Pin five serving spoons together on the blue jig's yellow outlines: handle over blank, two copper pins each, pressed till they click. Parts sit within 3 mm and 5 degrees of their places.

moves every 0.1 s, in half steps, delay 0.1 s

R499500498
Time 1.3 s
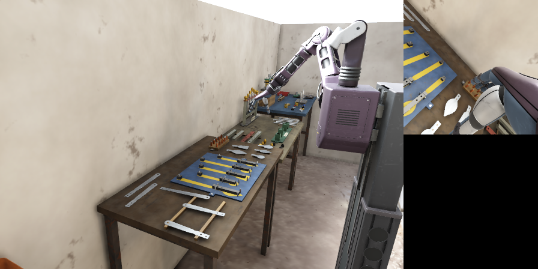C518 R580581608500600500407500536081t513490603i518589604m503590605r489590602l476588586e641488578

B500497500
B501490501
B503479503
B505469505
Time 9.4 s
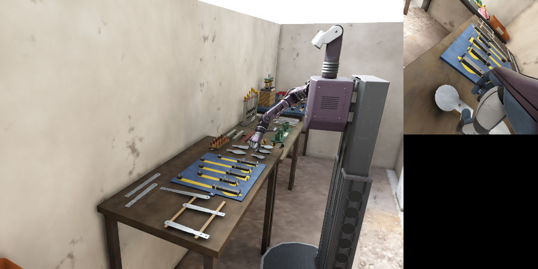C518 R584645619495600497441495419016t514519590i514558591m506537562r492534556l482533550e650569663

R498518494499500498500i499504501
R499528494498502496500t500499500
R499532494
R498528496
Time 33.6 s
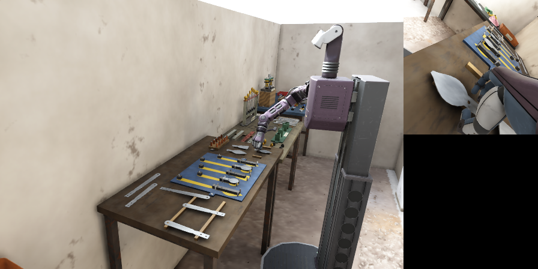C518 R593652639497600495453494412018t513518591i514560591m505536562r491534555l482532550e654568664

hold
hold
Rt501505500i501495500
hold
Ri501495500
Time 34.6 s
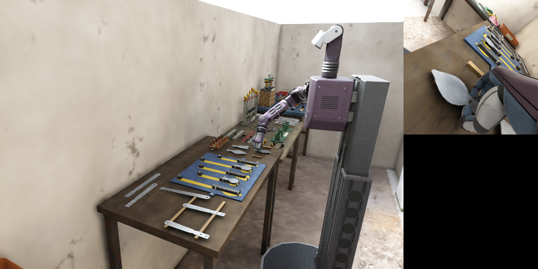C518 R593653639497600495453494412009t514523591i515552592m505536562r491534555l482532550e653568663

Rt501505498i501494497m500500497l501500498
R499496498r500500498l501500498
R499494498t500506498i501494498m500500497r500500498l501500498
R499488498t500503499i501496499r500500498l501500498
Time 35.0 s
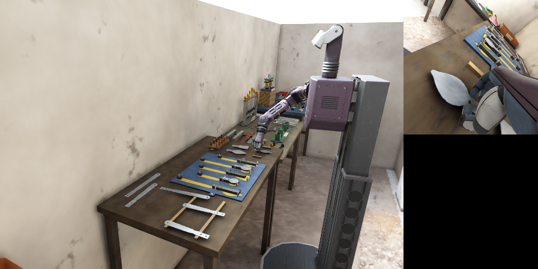C518 R593652639497600495453495412007t515524590i515551591m505536559r491534553l482533548e653568663

R499480498m500500497r500500498l500500498
R499474498r500501498
R499474498
R499484498499500498500
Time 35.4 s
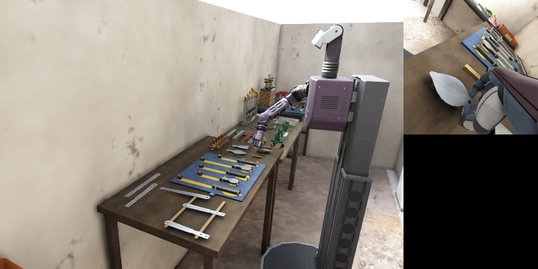C518 R593649639497600495453495412007t514525590i515551592m505536556r492535550l482533546e654566664

hold
hold
R499498498
hold
R498490496
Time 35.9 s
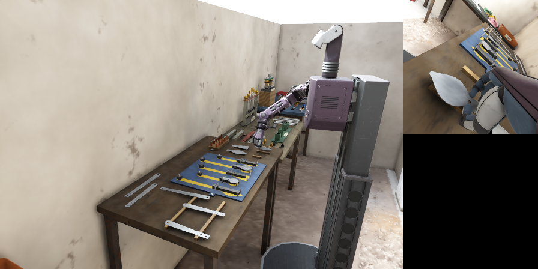C518 R593647639498600495453495412007t514525590i515551592m505536556r492535550l482533546e655565664

R497478493
R487464479
R471456458
R454460433502502499500
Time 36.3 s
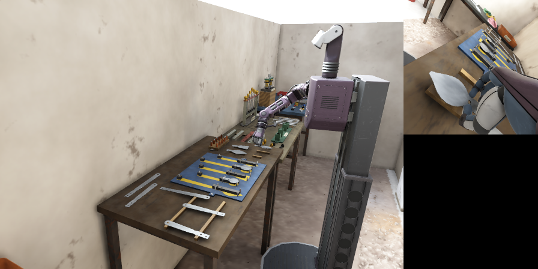C518 R592644638498600495453495412007t514525590i515551592m505536556r492535550l482533546e655564664

R440474410503502497500
R433488398
R429496395501502497500
R429498395501504497500e417542483
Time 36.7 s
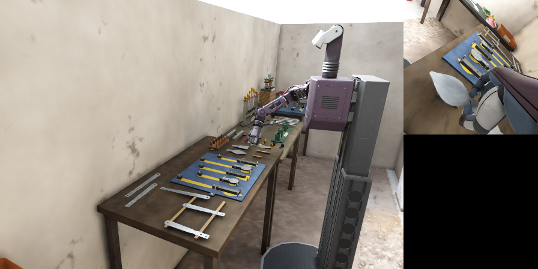C518 R582638623499600497452497412007t514525590i515551592m505536556r492535550l482533546e648568664

R432498396
R436506401502502499500
R445522417502502499500
R462534440502502499500
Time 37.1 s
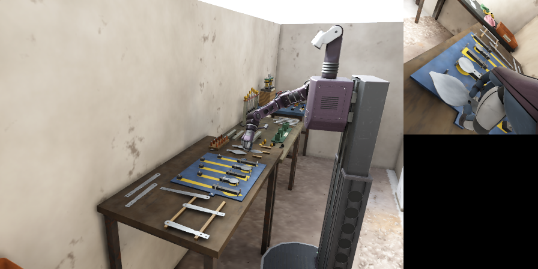C518 R568638603501600497451498413007t514525590i515551592m505536556r492535550l482533546e631576659

R480538467
R494530485
R500516496
hold
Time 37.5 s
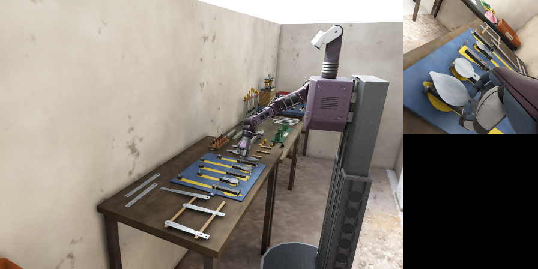C518 R563645595501600498450499413007t514525590i515551592m505536556r492535550l482533546e623583654

hold
hold
R499502498
R499506498
R499510498
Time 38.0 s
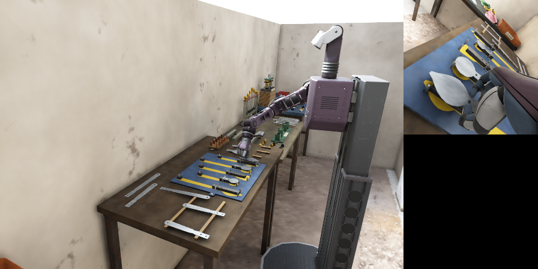C518 R563646595501600498450499413007t514525590i515551592m505536556r492535550l482533546e623583654

R499510498
R501508497
R501506497t501502499i501495497l500501500
R501506497
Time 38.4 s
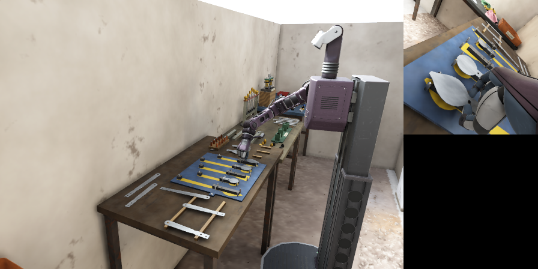C518 R563648595501600498450499414007t514525590i515551592m505536556r492535550l482533546e623584653

R499506498
R501504497
hold
hold
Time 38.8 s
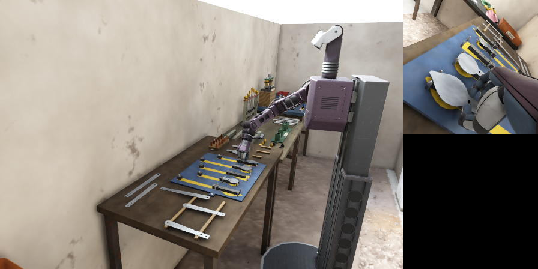C518 R563649595501600498450499413007t515524591i516551591m505536556r492535550l482534546e623585653

hold
R499500498t500501499i500498499
Rt501500500i500499500
R501502497t500498500i500502500
Rt500495501i500504500
R502500499t499493501i499509500m500500502r500500501l500500501
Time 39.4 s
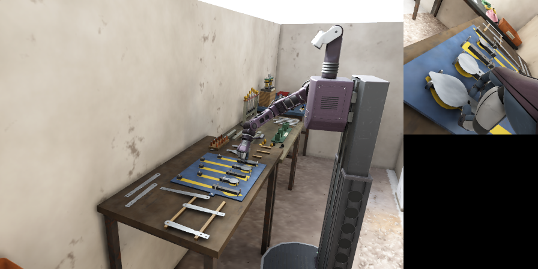C518 R563649595501600498450499413009t515523591i516552591m505536556r492535550l482534546e623585653

Rt499496500m500500504r500499502l500499502
Rm500500505r500499504l501499502
Ri499501500r500499504l501499502
R499490498m500500502
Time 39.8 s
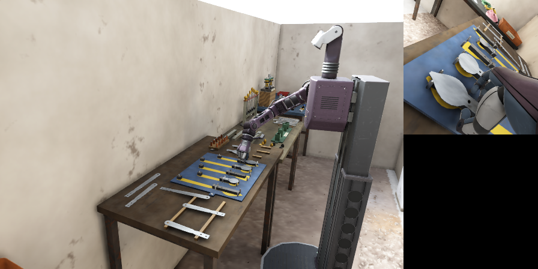C518 R563649595501600498450499413018t514518591i515560591m505536560r492534553l482533548e623585653

R500476500m500500501l500500501
R499458513l500500501
R499444533
R499446564498496501500m500500501l500500501
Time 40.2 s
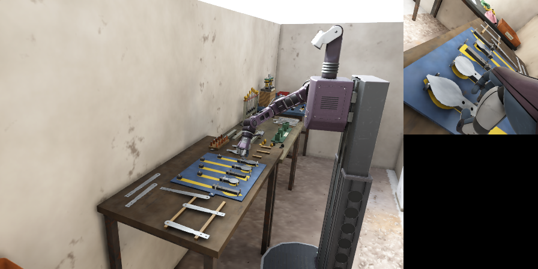C518 R563644597501600498450499414018t514518591i514560591m505536562r492534555l482532549e624583654

R499466590498492501500
R497486610499490503500
R495496617499490503500
R497500616499490503500
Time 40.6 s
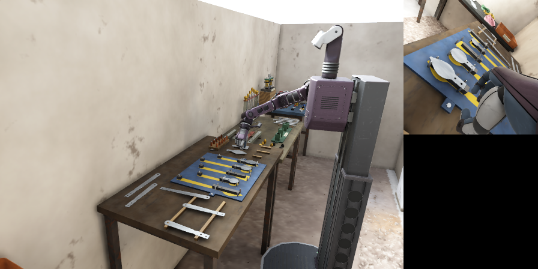C518 R562638615500600497454497411018t514518591i514560591m505536563r492534555l482532550e629576659

R497500616499490503500
R497500616499490503500e496492502
R496500614499490503500e484494498
R495506611499492503500
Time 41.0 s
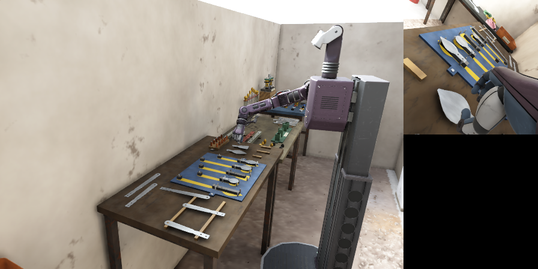C518 R561638638498600495460495408018t514518591i514560591m505536563r492534555l482532550e631575660

R496518597501492502500
R497528571
R498532542
R501528517
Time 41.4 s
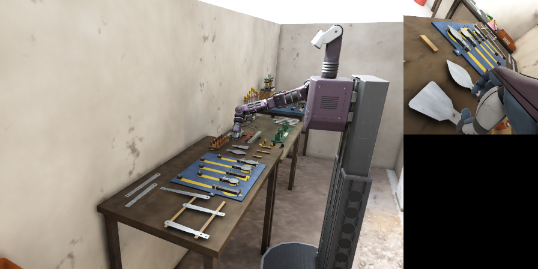C518 R560642655497600494464494407018t514518591i514560591m505536563r492534555l482532550e625576658

R502514504
R502504499
hold
hold
R501512497
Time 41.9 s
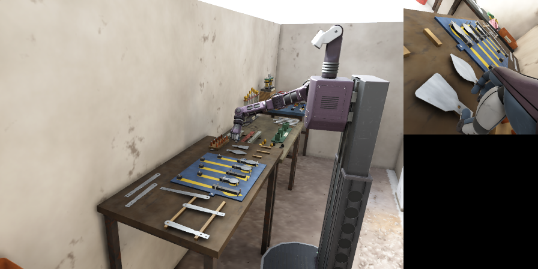C518 R560645657497600495464494407018t514518591i514560591m505536563r492534555l482532550e622578656

R501524497
R501532497499500498500
R501532497
R501526497
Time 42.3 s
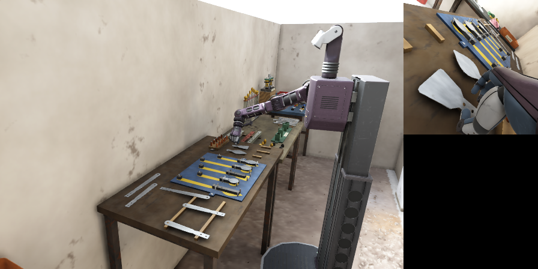C518 R560649657498600495464494407018t514518591i514560591m505536563r492534555l482532550e620580654

R501518497
R501508497
hold
hold
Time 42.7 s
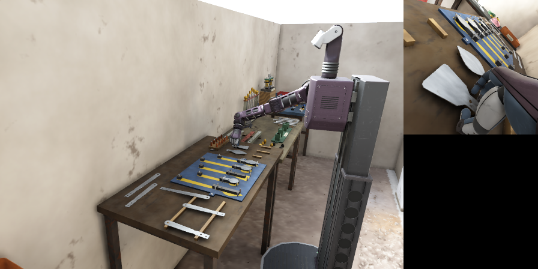C518 R560653657498600495464494407018t514518591i514560591m505536563r492534555l482532550e618582652

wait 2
Rt500506499i500495500
hold
Ri500495500
Ri501495500
Ri500495500
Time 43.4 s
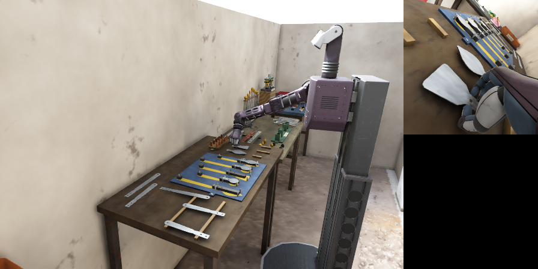C518 R560653657498600495464494407010t514524590i514555592m505536563r492534555l482532550e618582652

Rt500497500i500499500
Rt500500499i500498498m500500499
Rt501504498i501496497m500500497r500500498l501501498
Rt501506498i501495497
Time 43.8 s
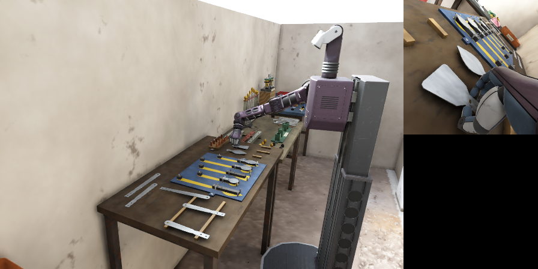C518 R560653657498600495464494407010t514522590i515553591m505536562r492534555l482532550e618582652

R501496497m500500497r500500497
R501492497t500504499i501495499m500500497l500500498
R501486497t500502500i501496500r500500498
R501480497m500500498r500500498l500500498
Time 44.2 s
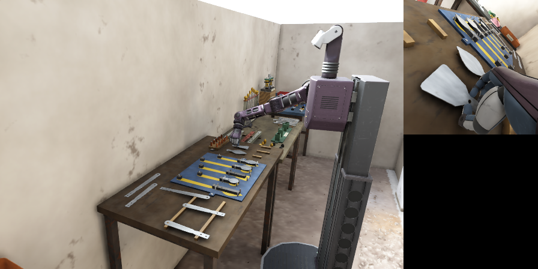C518 R561652657498600495464494407007t515525590i515552591m505536558r492534552l482533547e618582652

R501474497m500501498r500501498
R501474497
R501482497
R501492497
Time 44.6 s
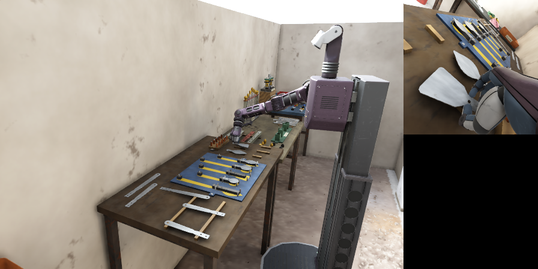C518 R560648657498600495464495407008t514525590i516552592m505537556r492535550l482533545e621580654

hold
hold
R499484494
R499468487
R494456466e524474520
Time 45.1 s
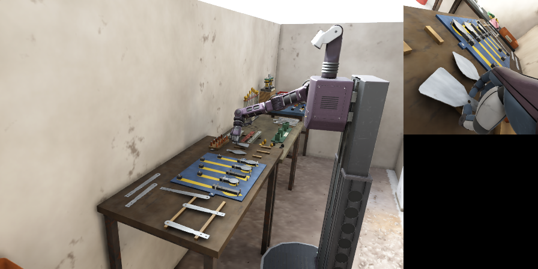C518 R560647657498600495464494407008t514525590i516552592m505537556r492535550l482533545e621579655

R491454439
R485464409499504498500
R481480389498508496500
R479492379498508494500
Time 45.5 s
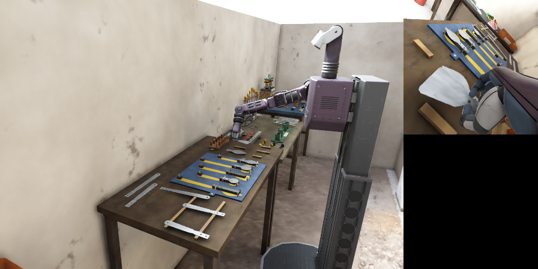C518 R559639647498600495463495407008t514525590i516552592m505537556r492535550l482533545e626575658

R478496377498508496500
R479498379498506496500e476506489
R479500379497506497500e470508485
R479498379497506497500e461510480
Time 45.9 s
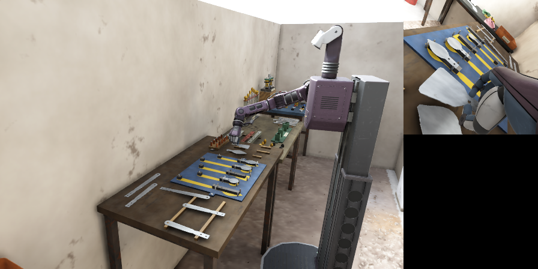C518 R555638623501600495458496409008t514525590i516552592m505537556r492535550l482533545e624577657

R479498379498506496500
R479498379499506498500
R478498377499506498500
R479498379499506498500
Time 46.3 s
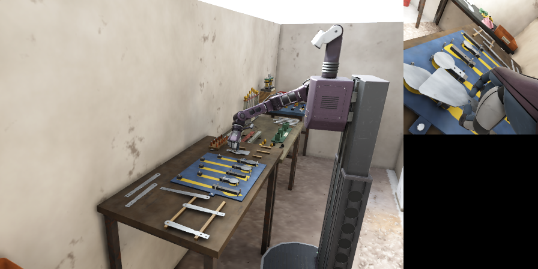C518 R551638600503600493455496411008t514525590i516552592m505537556r492535550l482533545e615579652

R480498380498508496500
R479500379497508497500e440516445
R478502381497506497500
R482514397499504498500
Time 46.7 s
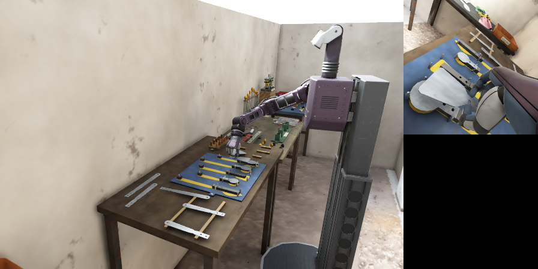C518 R546638576505600492451495413008t514525590i516552592m505537556r492535550l482533545e604583642

R486528417499504498500
R493538449
R498536475
R501524493
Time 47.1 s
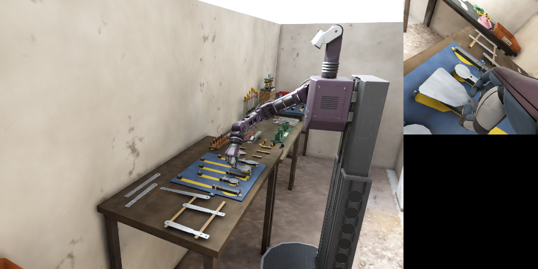C518 R543643559506599491448496414008t514525590i516552592m505537556r492535550l482533545e596588631

hold
hold
hold
R499504498499502498500
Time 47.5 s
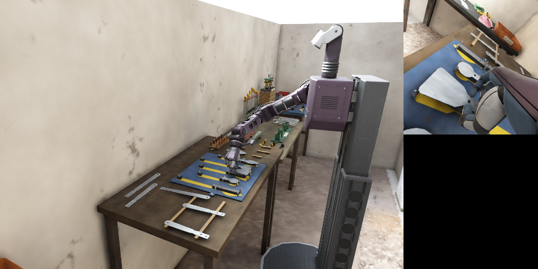C518 R543646559506599491448495415008t514525590i516552592m505537556r492535550l482533545e596589630

R499508498497502499500
R499510498
R501508497
R501508497
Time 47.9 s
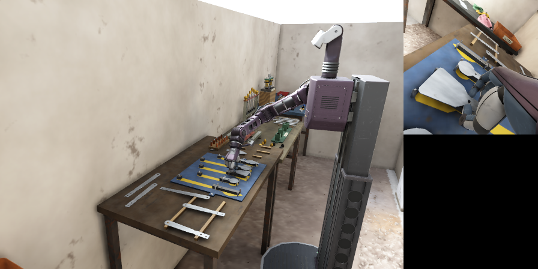C518 R543647559507599490448495415008t514525590i516552592m505537556r492535550l482533545e597590629

R501508497
R501506497
R501506497
hold
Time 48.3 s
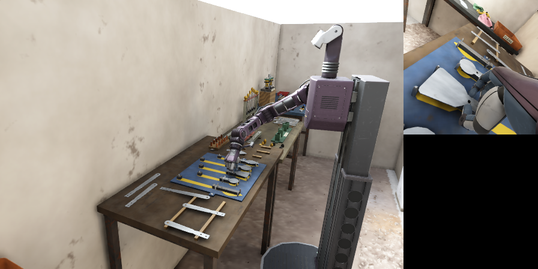C518 R543649559506599490448495415008t514525590i516552592m505537556r492535550l482533545e597591629

R501502497499500498500
hold
hold
hold
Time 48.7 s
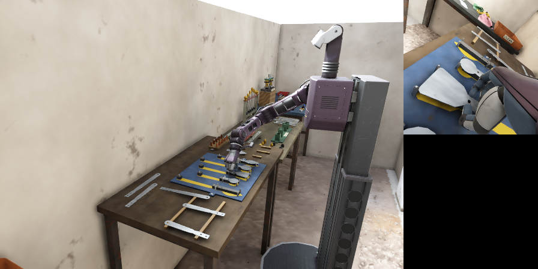C518 R543649558507599489448495415008t514525590i516552592m505537556r492535550l482533545e597591628

Rt501501499i500498499
Rt500501500i500499500
Rt500498500i500502500
Rt500495500i500505500
Rt499492500i499509499m500500502r500500501l500500501
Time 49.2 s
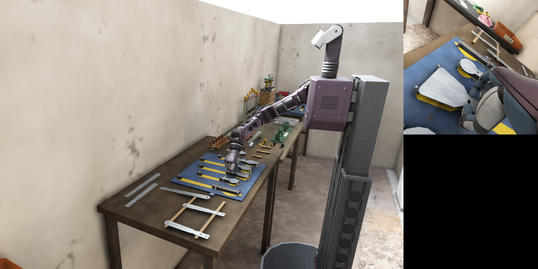C518 R543649558507599489448495415009t515524590i515553592m505537556r492535550l482533545e597591628

Rt499496500m500499504r500499503l500500503
Ri499504500m500500505r500499504
Rm500500504r500500504l500500503
R500492500r500500502
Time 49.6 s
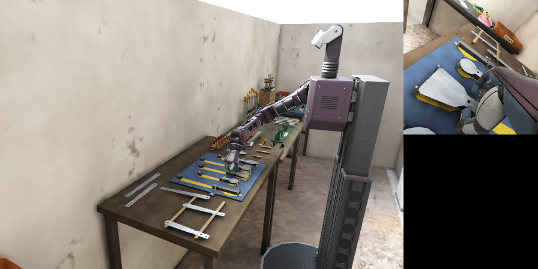C518 R543649558507599489448495415018t514518590i514561591m505537560r492534553l482533548e597591628

R501476502r500500501
R503456516m500500501r500500501
R504442540501500502500
R506446571502498504500
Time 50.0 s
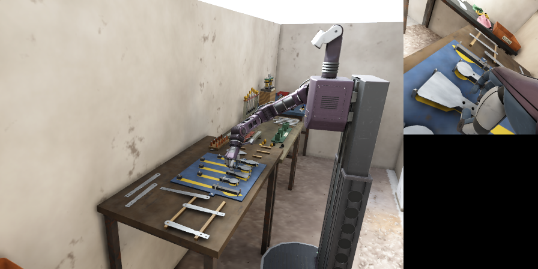C518 R543644561507599489448495415018t514518590i514561592m505537562r492534555l482533550e597589630

R509468598503496503500
R512488616503496503500e547470565
R512498621502498506500e554474560
R512500621502498506500
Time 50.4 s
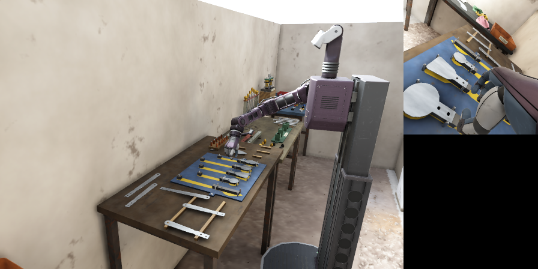C518 R545638580505599491449495414018t514518590i514561592m505537562r492534556l482533550e604583642

R510498622504498505500
R512498621503498503500
R512500621503498503500
R512502621504498505500
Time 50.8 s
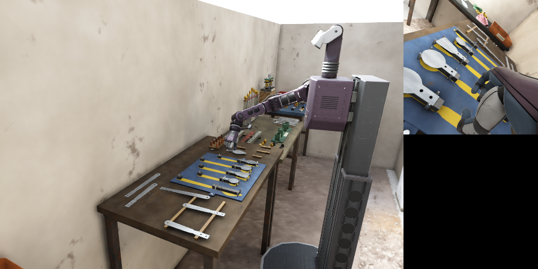C518 R547638605501600493450494413018t514518590i514561592m505537562r492534556l482533550e614579651

R510500622504496505500
R510506615504496505500
R510516605502498506500
R507526577e503502501
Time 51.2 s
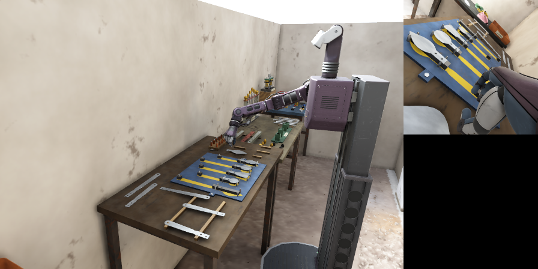C518 R548639629498600495452494412018t514518590i514561592m505537562r492534556l482533550e621578655

R505532548
R502526521
R502516504
hold
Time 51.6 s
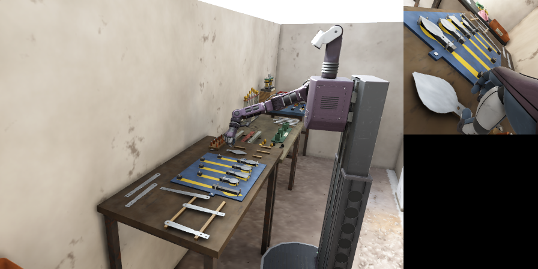C518 R549644638497600495453494412018t514518590i514561592m505537562r492534556l482533550e621579655

hold
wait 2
R501510497
R502524499502500499500
R501532497
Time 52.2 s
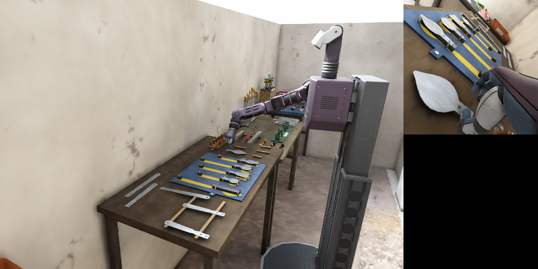C518 R549645638497600495452494412018t514518590i514561592m505537562r492534556l482533550e620580654

R501532497
R501526497
R501518497
hold
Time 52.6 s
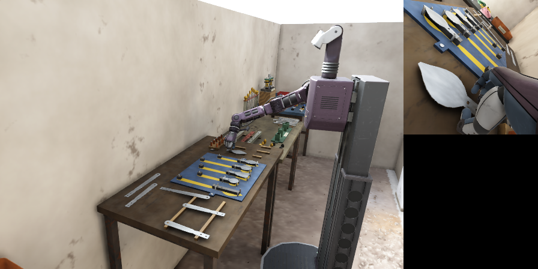C518 R549651638497600496453495412018t514518590i514561592m505537562r492534556l482533550e619583652

R501502497
hold
hold
Rt501505500i500495500
hold
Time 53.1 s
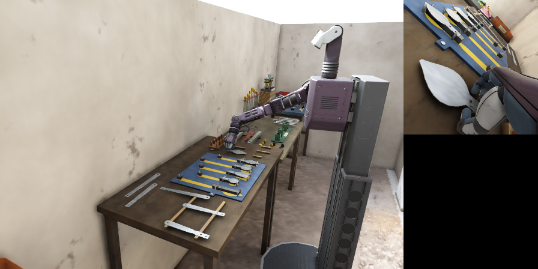C518 R549653638497600496452495412018t514519590i514561592m505537562r492534556l482533550e619583651

Ri500495500
Ri500495500
Rt500501500i501495500
Rt500502500i501495500
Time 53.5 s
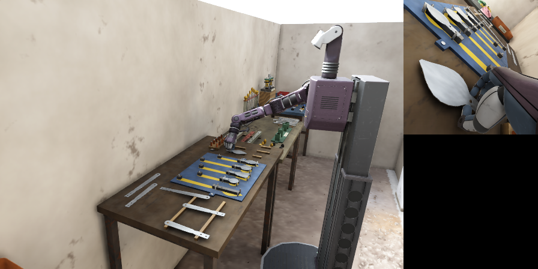C518 R549653638497600496452495412010t515523590i515554592m505537562r492534556l482533550e619583651

Rt500499500i500499499
Rt500502499i500497498m500500499r500500499l501500499
Rt501505498i501495497m500500497r500500497l501500498
Rt500506497
R501498497t500507498i501493498m500500497r500500498l500500498
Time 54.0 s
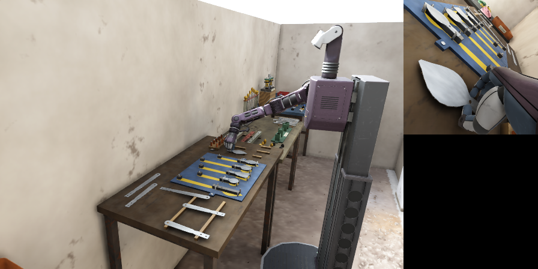C518 R549652638497600496452495412008t515524590i515552591m505537560r492534554l482533548e619583651

R501496497t500503499i500496499m500500497r500500498l500500498
R502490499r500500498
R502482499m500500498r500500498l500501498
R499476498
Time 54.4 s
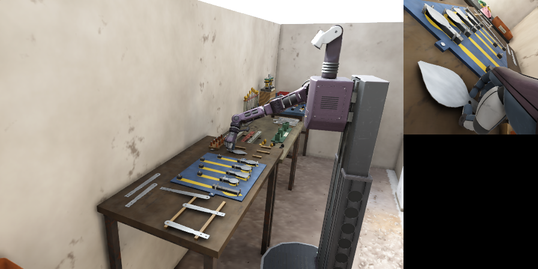C518 R550651638497600496453495412007t514525590i515552592m505537557r492534551l482533546e619583652

R498474496
R501478497r500501499
hold
hold
